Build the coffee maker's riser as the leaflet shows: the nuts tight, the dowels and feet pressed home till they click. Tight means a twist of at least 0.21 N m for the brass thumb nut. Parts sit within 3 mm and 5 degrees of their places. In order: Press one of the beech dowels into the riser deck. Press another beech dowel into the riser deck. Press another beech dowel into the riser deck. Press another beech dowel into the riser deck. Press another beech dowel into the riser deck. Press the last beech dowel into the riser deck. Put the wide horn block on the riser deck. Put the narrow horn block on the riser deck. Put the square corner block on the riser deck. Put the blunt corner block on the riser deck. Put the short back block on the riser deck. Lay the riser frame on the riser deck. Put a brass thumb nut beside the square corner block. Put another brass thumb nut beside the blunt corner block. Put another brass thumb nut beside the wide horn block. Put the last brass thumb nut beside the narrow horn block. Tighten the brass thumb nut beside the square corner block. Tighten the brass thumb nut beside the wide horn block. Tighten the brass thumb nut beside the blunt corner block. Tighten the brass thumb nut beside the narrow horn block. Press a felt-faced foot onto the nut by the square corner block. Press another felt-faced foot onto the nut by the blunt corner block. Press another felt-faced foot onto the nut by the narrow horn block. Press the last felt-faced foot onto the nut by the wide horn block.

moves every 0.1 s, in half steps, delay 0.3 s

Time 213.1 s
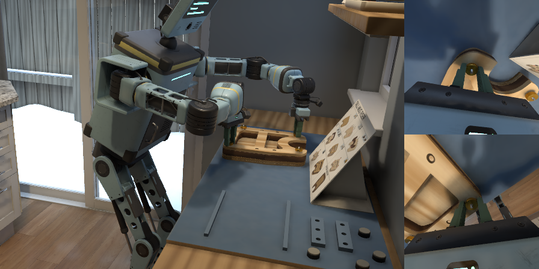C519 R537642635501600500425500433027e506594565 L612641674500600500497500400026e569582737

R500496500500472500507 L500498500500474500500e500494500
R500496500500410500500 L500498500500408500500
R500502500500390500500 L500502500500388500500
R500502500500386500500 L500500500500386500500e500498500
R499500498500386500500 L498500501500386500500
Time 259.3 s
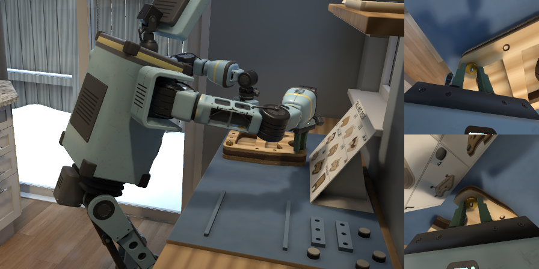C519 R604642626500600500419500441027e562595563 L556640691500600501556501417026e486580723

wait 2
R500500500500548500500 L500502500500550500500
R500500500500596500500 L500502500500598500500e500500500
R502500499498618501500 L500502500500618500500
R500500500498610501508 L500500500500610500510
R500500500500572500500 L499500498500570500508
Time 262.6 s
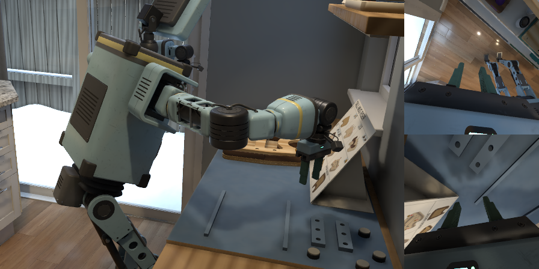C519 R589630529500600500425500434052e523578496 L485623737500600500515500401036e412574760

R481504373499458498500
R481502371500458500500
R483508377498460501500
R486532399499468498500
R489558428499476498500
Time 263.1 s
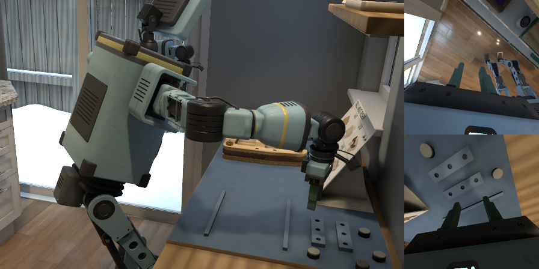C519 R583631494500600499454499411052e508573489 L485623737500600500515500401036e412574760

R493556461
R499540488
R501522502
hold
hold
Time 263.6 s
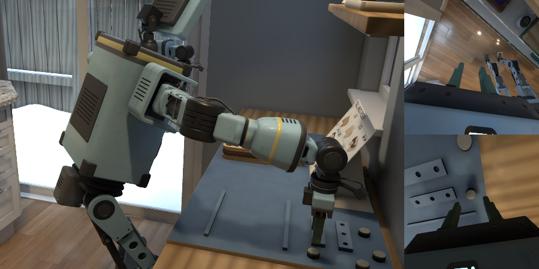C519 R580641473500600499474499403052e506572489 L485623737500600500515500401036e412574760

R500500500500498500500
hold
hold
R500510500e502510499
R500524500
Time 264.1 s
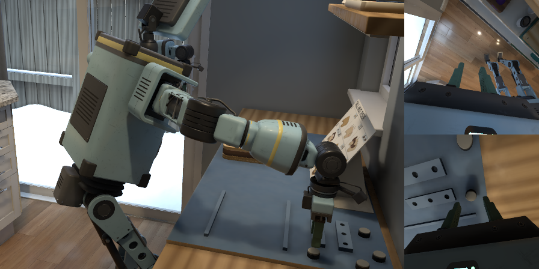C519 R580643474500600499475499403052e506573489 L485623737500600500515500401036e412574760

R503538501
R503546501
R501540502
R500528500
R500514500
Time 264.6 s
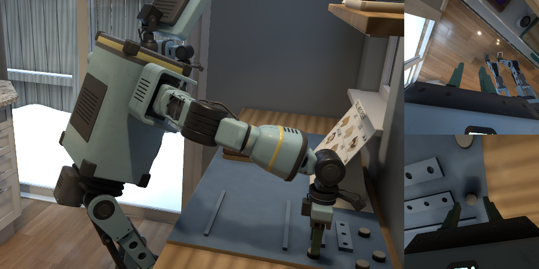C519 R580649474500600499475499403052e507574489 L485623737500600500515500401036e412574760

hold
hold
R500500500500502500460
R500502500500502500460
R500502500500500500460
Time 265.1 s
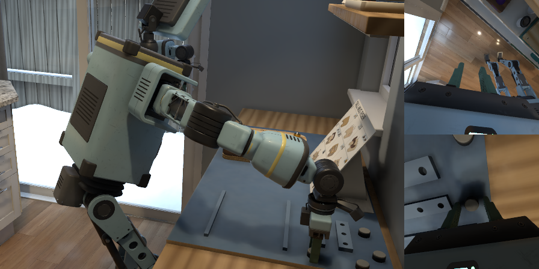C519 R580654474500600499475499403052e509575490 L485623737500600500515500401036e412574760

R500500500500498500490
R500500500500500500490
R500500500500500500490
hold
hold
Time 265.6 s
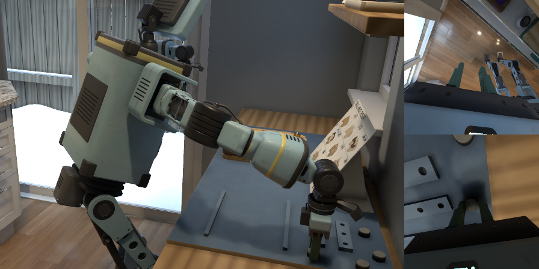C519 R580654474500600499475499403030e509575490 L485623737500600500515500401036e412574760

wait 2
R500484500
R500464500
R498432501
R498408511e479488494
R487410545e470488491
R476430583
